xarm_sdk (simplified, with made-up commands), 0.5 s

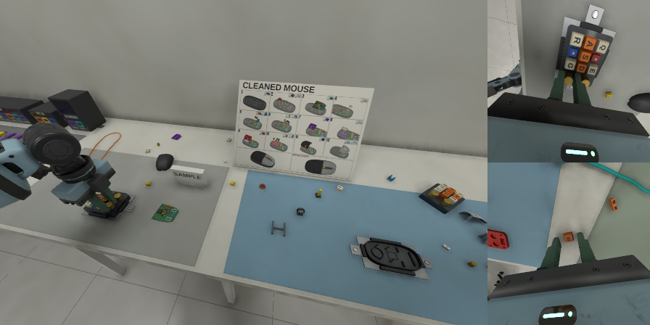R 279 -776 19, 1 0 -100, 31 -95 0, 32. L 493 382 40, -1 0 -100, 98 -18 -1, 17. Base. Head 0 43. Camera 215 0 459, 73 0 -68, 0 -100 0
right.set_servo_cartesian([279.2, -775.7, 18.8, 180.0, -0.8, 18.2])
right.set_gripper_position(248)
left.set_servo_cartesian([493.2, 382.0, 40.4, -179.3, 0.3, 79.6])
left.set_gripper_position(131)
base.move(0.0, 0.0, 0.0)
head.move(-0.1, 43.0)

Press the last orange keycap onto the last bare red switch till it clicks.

right.set_servo_cartesian([282.0, -775.7, 56.0, 180.0, -0.9, 18.2])
left.set_servo_cartesian([493.1, 382.1, 40.3, -179.3, 0.3, 79.6])
left.set_gripper_position(73)
head.move(0.0, 43.0)
